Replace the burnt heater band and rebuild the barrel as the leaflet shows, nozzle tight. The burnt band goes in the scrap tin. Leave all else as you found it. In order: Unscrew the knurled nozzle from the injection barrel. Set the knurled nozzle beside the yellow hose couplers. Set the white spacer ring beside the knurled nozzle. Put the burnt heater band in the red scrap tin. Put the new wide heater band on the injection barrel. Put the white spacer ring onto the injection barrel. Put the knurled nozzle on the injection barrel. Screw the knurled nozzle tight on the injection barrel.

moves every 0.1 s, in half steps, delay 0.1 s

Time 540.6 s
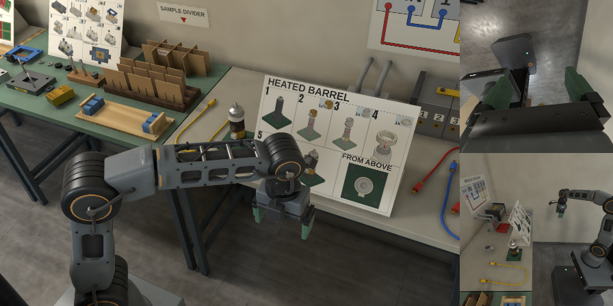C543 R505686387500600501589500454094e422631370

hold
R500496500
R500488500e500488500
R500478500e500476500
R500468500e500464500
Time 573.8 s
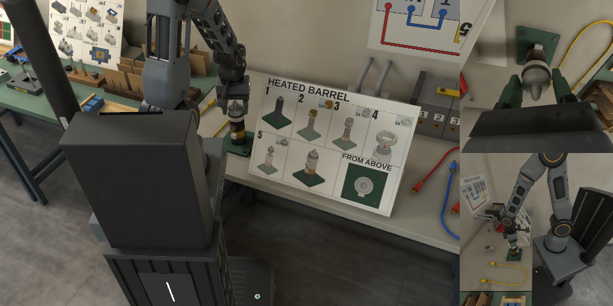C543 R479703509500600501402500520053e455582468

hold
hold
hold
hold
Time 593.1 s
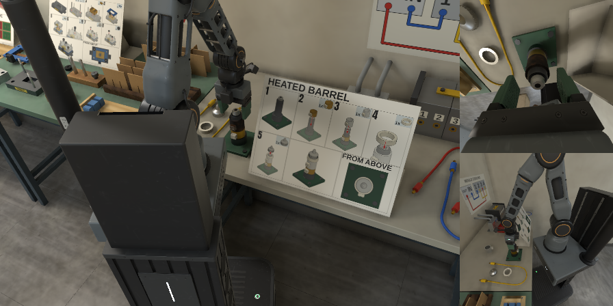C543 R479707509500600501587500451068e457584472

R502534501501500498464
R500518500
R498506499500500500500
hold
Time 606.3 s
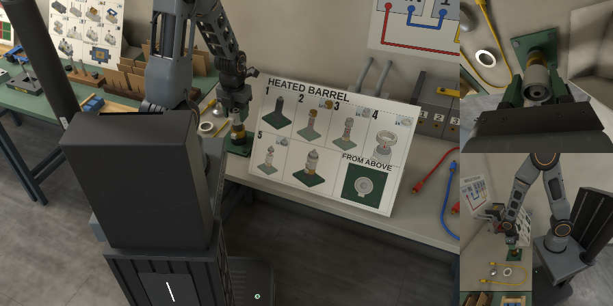C543 R479710509500600501587500451045e458585473

R500530503500500500522
R499516502
hold
hold
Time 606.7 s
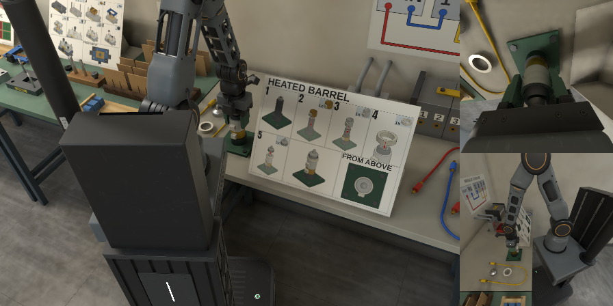C543 R479716509500600500587500451045e462588479

hold
hold
hold
hold
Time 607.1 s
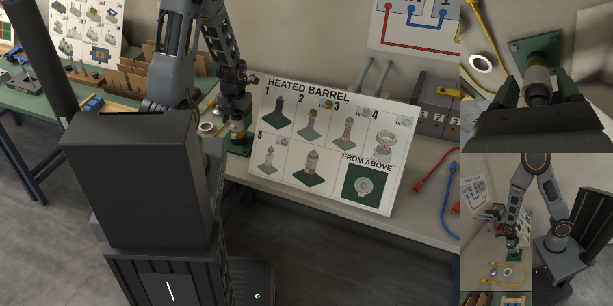C543 R479716510500600501587500451067e462588480

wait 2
R500482500
R500462500
R500438500
R497422500499504502506
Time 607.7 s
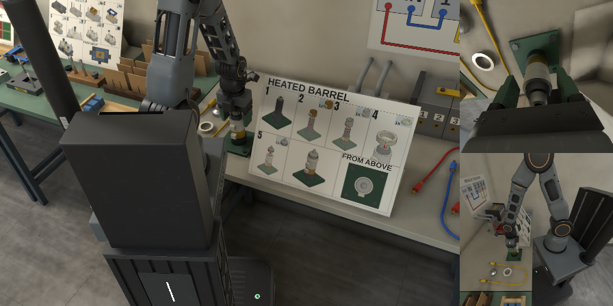C543 R479712510500600501587500451067e460586476

R487422508500522500500
R472434519500544500500
R454460533500572500500
R440482543500594500500
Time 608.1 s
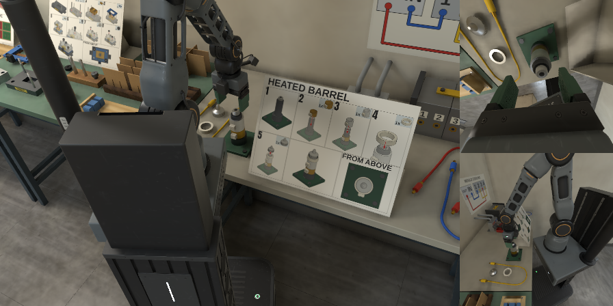C543 R476696511500600501579500438073e451580463

R433496545500604500500
R430502546500606500500
R430514546502608501500
R433528545502604501500
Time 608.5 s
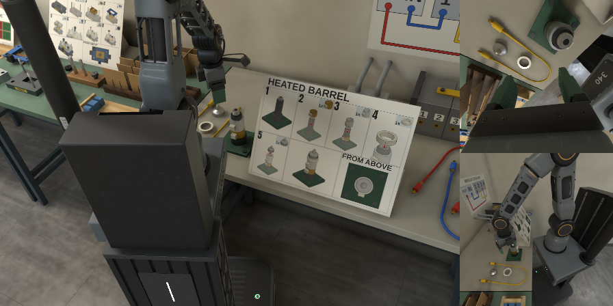C543 R462694521501600500518500402073e448581466

R446556537502586501500
R460582528502562501500
R478598516502534501500
R493598507502514501500
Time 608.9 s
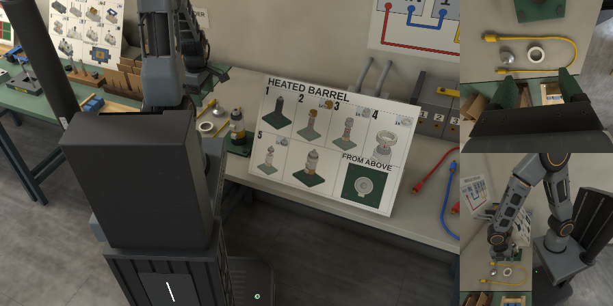C543 R451705529501600500457501410073e446586480

R498578499
R501554498
R500526500
hold
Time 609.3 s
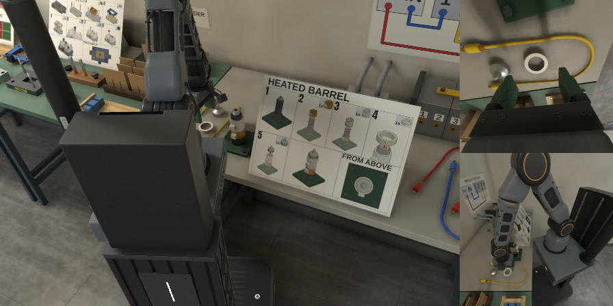C543 R450721530500600500451501413073e447594494

hold
R500514500
R500532500
R500548500
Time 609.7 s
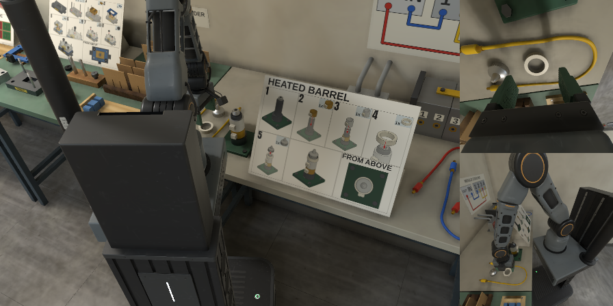C543 R450723530500600501451501413073e447595495

R501556498
R501550498
R500534500
R500516500500500500500
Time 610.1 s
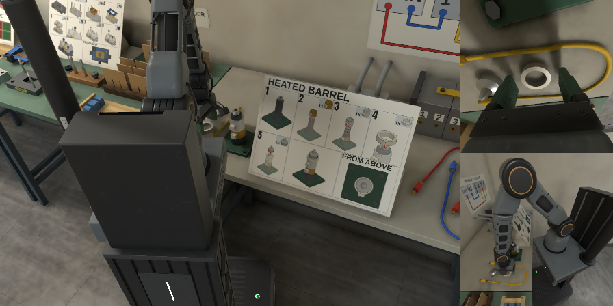C543 R450735530500600501451501413073e448604504

R500506500
hold
R500500500500500500464
hold
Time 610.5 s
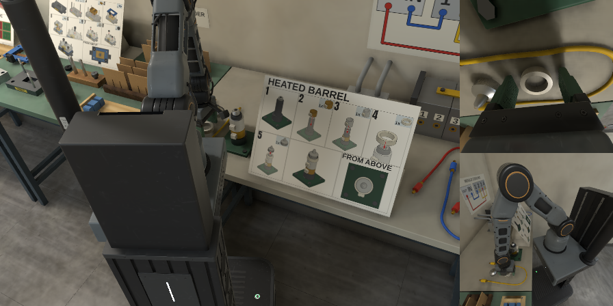C543 R450736530500600500451501413073e448605505

hold
hold
hold
hold
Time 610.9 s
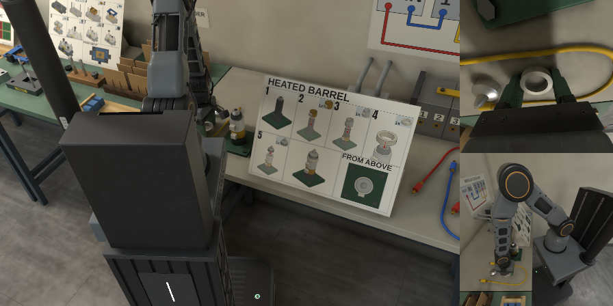C543 R450736530501600500451501413051e448605505

hold
hold
R500484500
R500464500
R500438500
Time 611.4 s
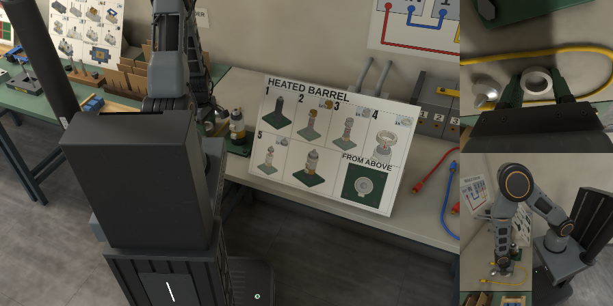C543 R450734530501600500451501413051e448602503

R500418500
R500404500
R501398498499498502500
R506396495499490502500
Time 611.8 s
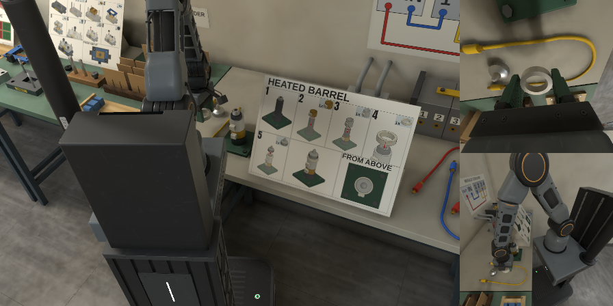C543 R450719530500600501451501413051e447593492

R514400491498478499500
R531418478498452499500
R548440468498426499500
R561466460500408500500
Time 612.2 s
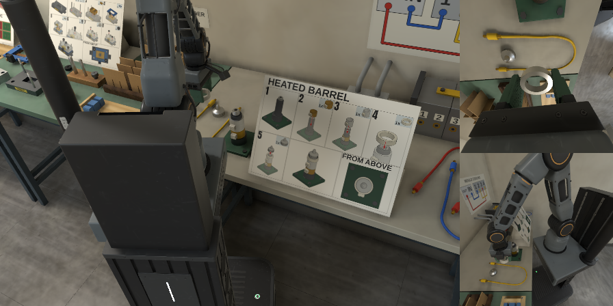C543 R453698527500600501468501405051e446583473

R566484456500400500500
R564496455498398499500
R566500456498398499500
R563506457498402499500
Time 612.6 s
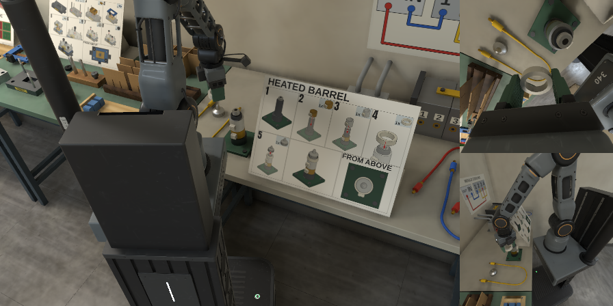C543 R466693518500600501536501407051e448580464

R557512462498412499500
R542520473498436499500
R523524485498462499500
R510518493501482498500
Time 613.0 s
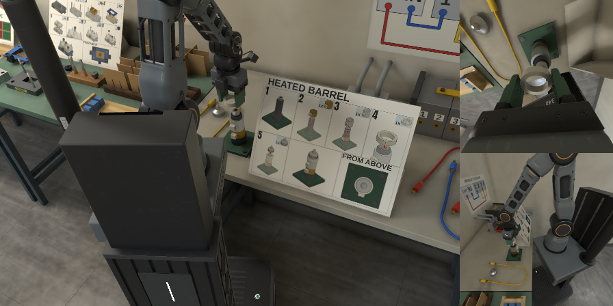C543 R478696510500600500585500447051e452581463

R504506498
R501500498500500500500
hold
hold
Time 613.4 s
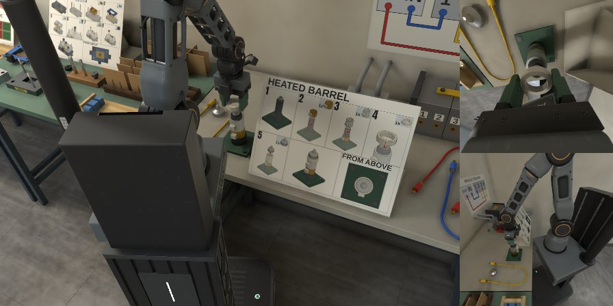C543 R479698509500600501587500452051e453581464

R500514500
R500530500
R502536501
R500532500
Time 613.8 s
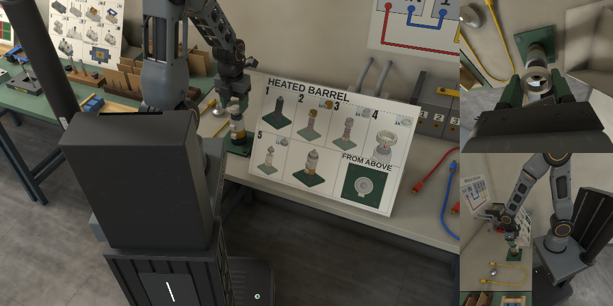C543 R479702509500600500587500451051e455582468

R500528500
R500526500
R499516502
hold
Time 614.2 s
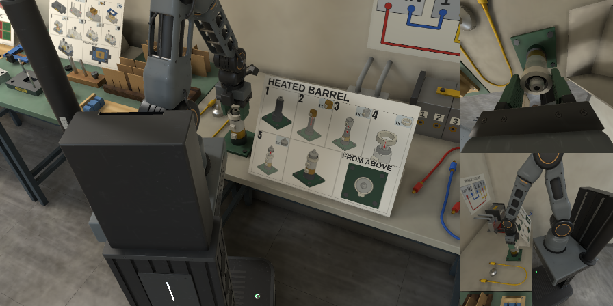C543 R479707509500600500587500451051e458584472

hold
R499500502500500500523
hold
hold
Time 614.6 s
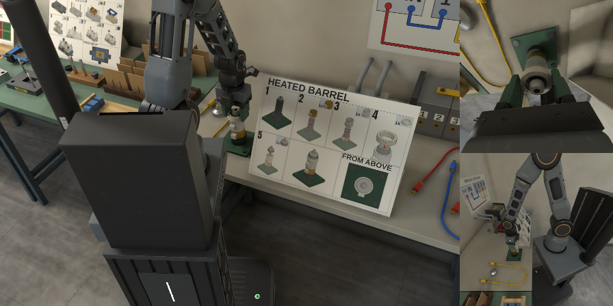C543 R479708509500600500587500451051e458584472

hold
hold
hold
hold
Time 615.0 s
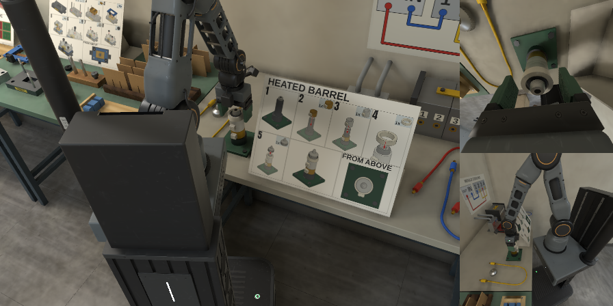C543 R479708509500600500587500451074e458584473

hold
R500486500
R500468500500498500500
R498450506500492500500
R493440517500482500492
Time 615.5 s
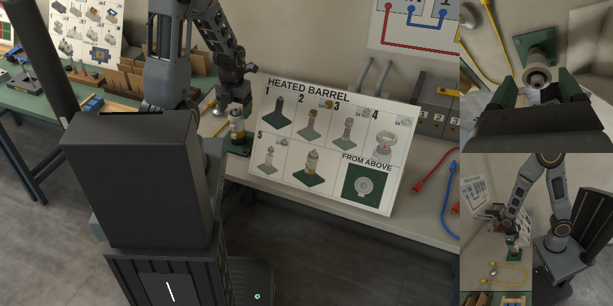C543 R479703509500600501588500452074e456583470

R482450539500458500500
R472468559499432502500
R467488577499414502500
R462496586500406500500
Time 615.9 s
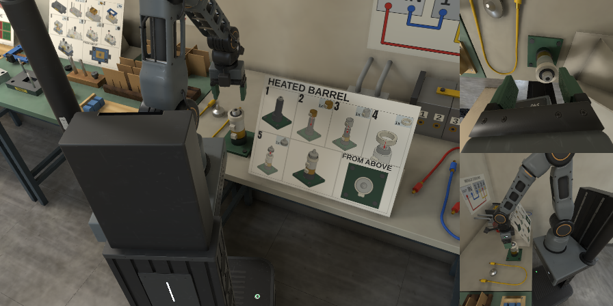C543 R474694519500600500599500488070e452581466

R460500587500402500500
R460502587500402500500
R460514587502404501500
R461530581502410501500
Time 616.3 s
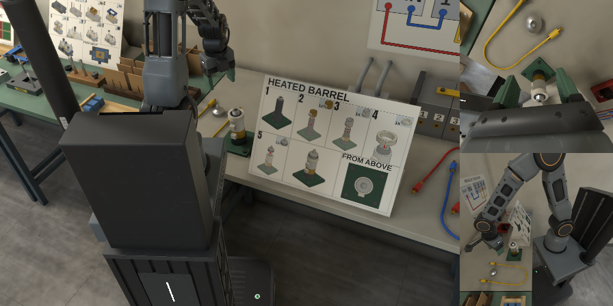C543 R466694537501600500583500556066e451585477

R472556563502430501500
R481578543502454501500
R492590521500476500500
R497586508
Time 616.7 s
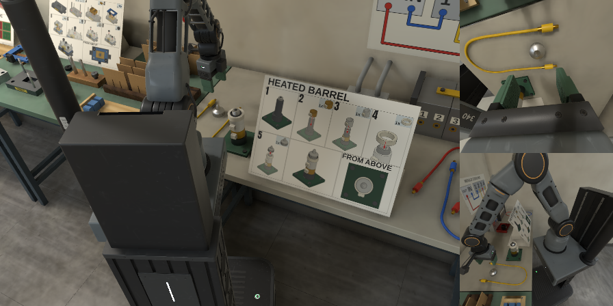C543 R461707549500600500550500587066e451593491

R500566500
R501544498
R503522500
R501508498502500501500
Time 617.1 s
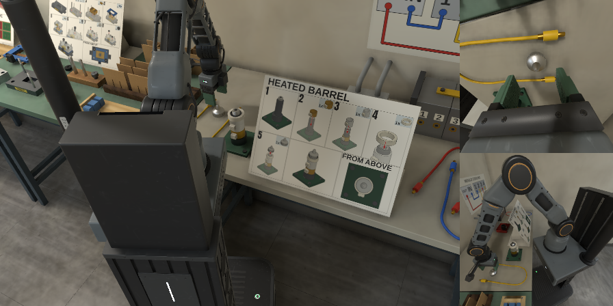C543 R460720550500600500549500587066e452600500

R500500500
hold
R500502500
R500516500
R500534500
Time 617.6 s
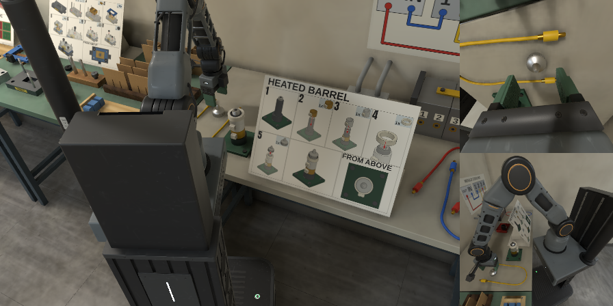C543 R461720550500600501548500587066e452601501

R499554502
R499564502501500498500
R500558500
R500542500
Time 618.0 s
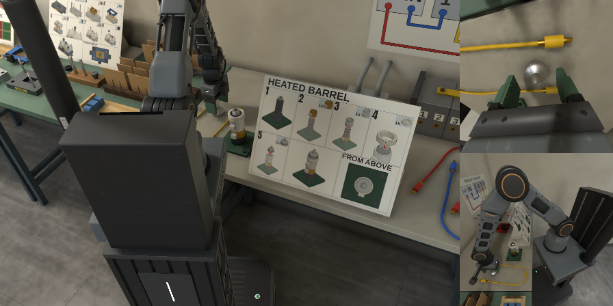C543 R460730550500600501548499587066e453607507

R500522500
hold
hold
R500498500500500500464
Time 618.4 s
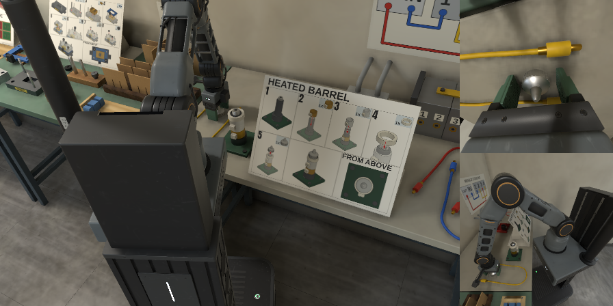C543 R460736550501600501549499587066e454612510

hold
hold
hold
hold
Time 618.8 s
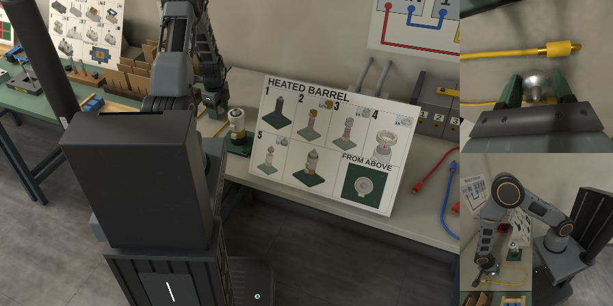C543 R460736550501600501549499587045e454611510

hold
hold
hold
R500484500
R500466500
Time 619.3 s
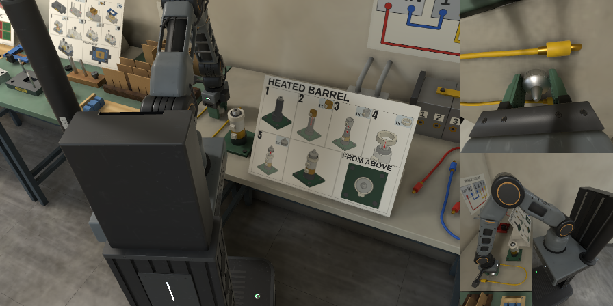C543 R460736550501600501549499587043e454611509

R500438500
R501416498
R500400500
R500396497
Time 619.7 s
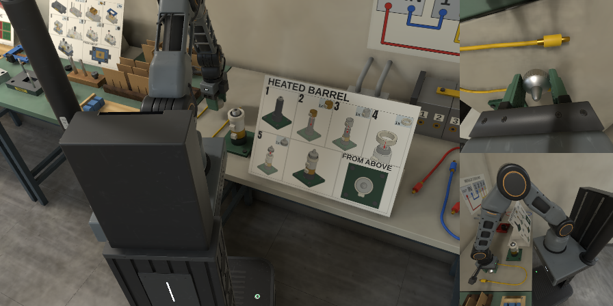C543 R460721550501600501548499587043e452600500

R502396494
R507398483500504500500
R518414461500508500500
R529436439497514500500
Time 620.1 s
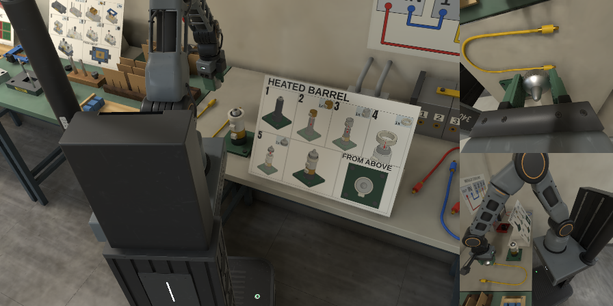C543 R461702548501600501549499587043e451591489

R537464421497516500500
R543484410500518500500
R545496404500520500500
R545500404500522500500
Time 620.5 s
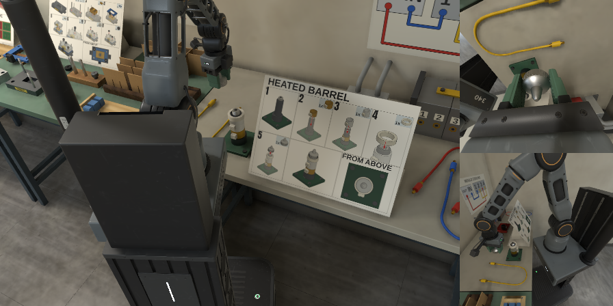C543 R468693533500600501559499581043e451584474

R543504410498520499500
R539510419498518499500
R527518443500512500500
R515524469500506500500
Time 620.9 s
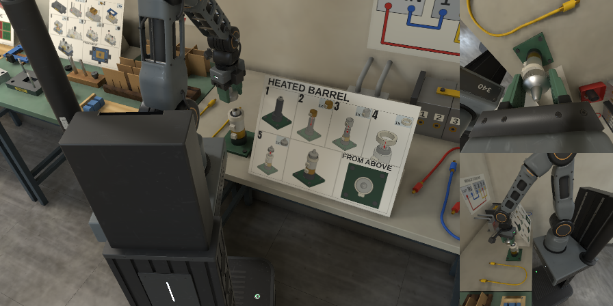C543 R477694513500600501570499572043e451580463

R507516487
hold
hold
hold
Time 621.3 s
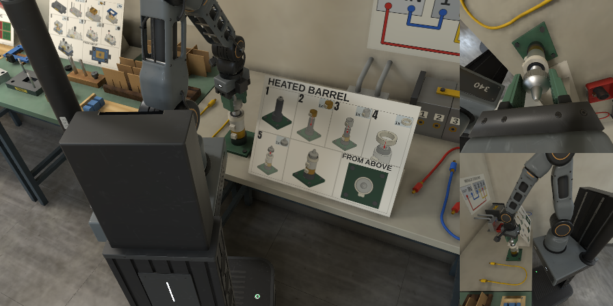C543 R479697509500600501572499570043e452581463

R500508500
R498518499498500499500
R498520499
R499518502
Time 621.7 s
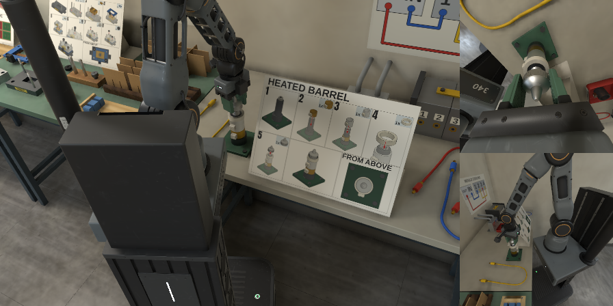C543 R479699509501600500572499570043e453581465

R500516500
R500514500
hold
R497506500500508500500
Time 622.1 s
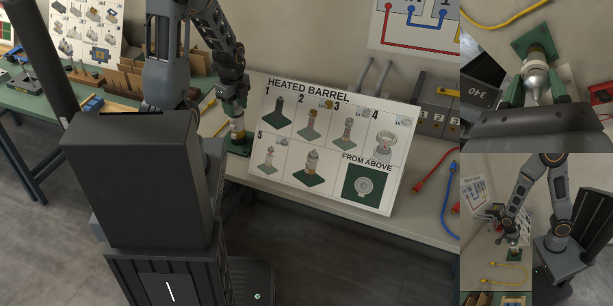C543 R479702509501600500571499570043e455582468

R497506500500548500500
R499506502502590501500
R499506502502612501500
R499506502500618500500
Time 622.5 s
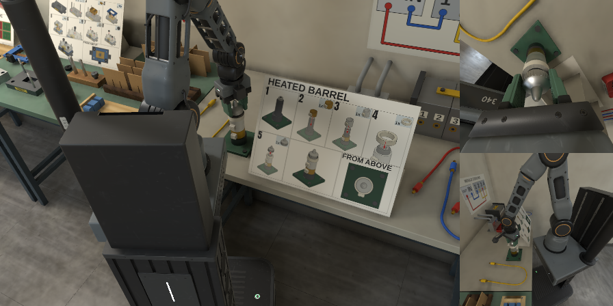C543 R479702509501600500594499534043e455582468

R499506502500618500500
R499506502502616501500
R497506500502616501500
R497506500502616501500
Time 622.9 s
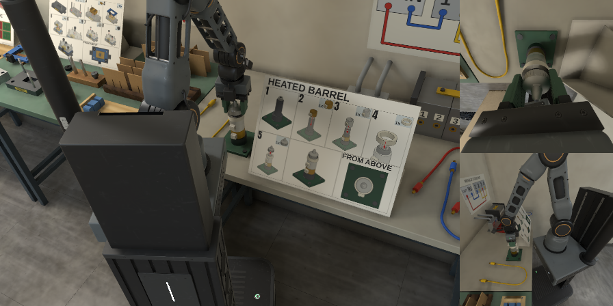C543 R479703509500600500588500452043e455582468

R497506500502618501500
R497506500502618501500
R497506500502616501500
R497506500502616501500
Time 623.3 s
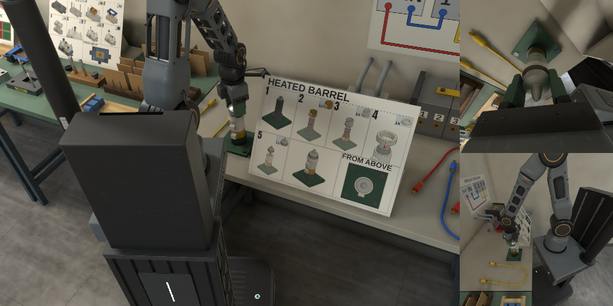C543 R479703509500600500522500402043e455582468

R496506502502618501500
R496506502502618501500
R496506502502616501500
R498506503503616500500
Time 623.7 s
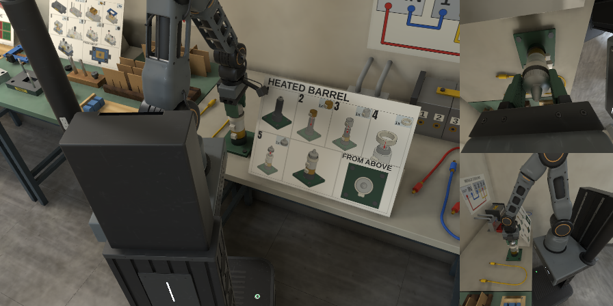C543 R479703509500600500450500413043e455582468

R498506503503618500500
R498506503503616500500
R498506503503618500500
R498506503503610500500
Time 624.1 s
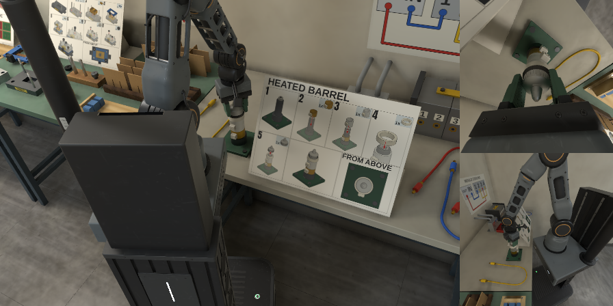C543 R479703509500600501402500479043e455582468

R499504502500570500500
hold
R499504502500506500500
hold
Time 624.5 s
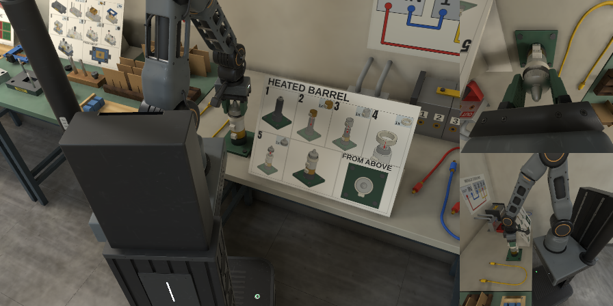C543 R479703509501600501405500530043e455582468

hold
R499506502500500500511
hold
hold
hold
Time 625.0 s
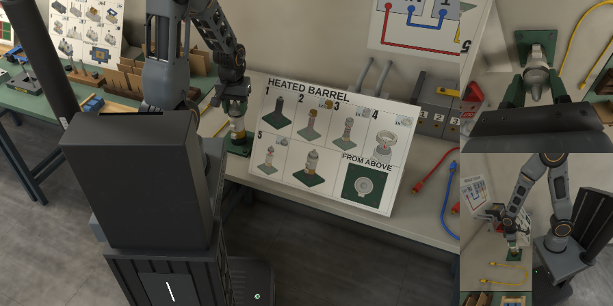C543 R479703509501600501405500531047e455582468

hold
hold
R500498500500492500500
R499494502500450500500
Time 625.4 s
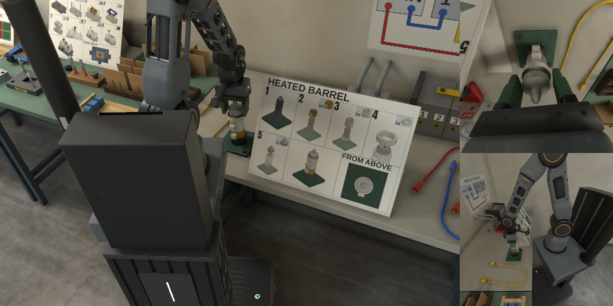C543 R479704509501600501405500530054e455582468

R500492503498408499500
R500494503498384499500
R500498500498380499500
R500500500500380500500
